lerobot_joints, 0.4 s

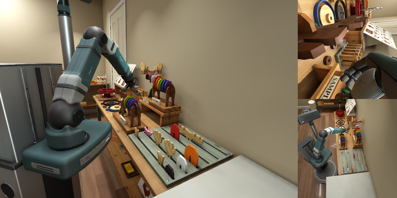R joints -87 28 99 -1 -57, 117 664 991, 53 42 -74, -63 78 0, 24, tips 15 27 124, 24 66 125, 6 66 126. Torso joints 574. Base. Camera 465 -399 1254, -23 94 -26, 97 25 3
{"j1.pos": -86.8, "j2.pos": 27.7, "j3.pos": 99.5, "j4.pos": -1.1, "j5.pos": -57.1, "grip.pos": 25, "thumb_x.pos": 15.2, "thumb_y.pos": 27.4, "thumb_z.pos": 124.3, "index_x.pos": 24.3, "index_y.pos": 66.4, "index_z.pos": 125.5, "middle_x.pos": 6.3, "middle_y.pos": 66.2, "middle_z.pos": 125.6, "t1.pos": 573.9, "forward.pos": 0.0, "left.pos": 0.0, "turn_left.pos": 0.0}

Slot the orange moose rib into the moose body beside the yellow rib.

{"j1.pos": -86.9, "j2.pos": 27.7, "j3.pos": 99.6, "j4.pos": -1.2, "j5.pos": -57.1, "grip.pos": 25, "thumb_x.pos": 15.4, "thumb_y.pos": 27.6, "thumb_z.pos": 124.3, "index_x.pos": 24.3, "index_y.pos": 66.5, "index_z.pos": 125.5, "middle_x.pos": 6.3, "middle_y.pos": 66.3, "middle_z.pos": 125.6, "t1.pos": 573.9, "forward.pos": -6.7, "left.pos": 0.1, "turn_left.pos": -1.2}
